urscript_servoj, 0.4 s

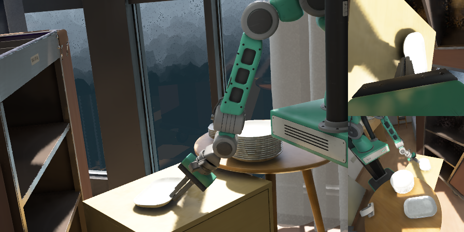R joints -56 32 63 73 11 -30 105, 401 411 582, 51 48 -71, 52 49 70, 3. Torso joints 448. Camera -928 927 1234, 89 -36 -26, -40 -91 -10
servoj([-0.9837, 0.5517, 1.0997, 1.2672, 0.1867, -0.5323, 1.8360])
rq_move(248)
set_torso([0.448])

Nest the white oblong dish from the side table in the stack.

servoj([-0.9864, 0.4169, 1.0863, 1.3625, 0.2225, -0.4789, 1.8806])
rq_move(255)
